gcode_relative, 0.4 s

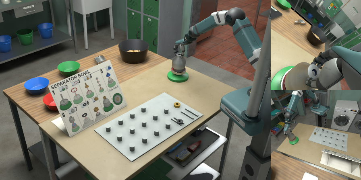R 736 72 177, 1 -1 -100, 99 10 1, 35, tips 15 22 124, 25 71 126, 7 73 125. Base. Camera -883 1121 1158, 76 -34 -55, -41 -91 0

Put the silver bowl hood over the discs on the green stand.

G91 G1 X-0.8 Y-0.4 Z-21.0 A0.0 B0.0 C0.0 S19.6
M100 (index) -0.9 -1.0 -0.7
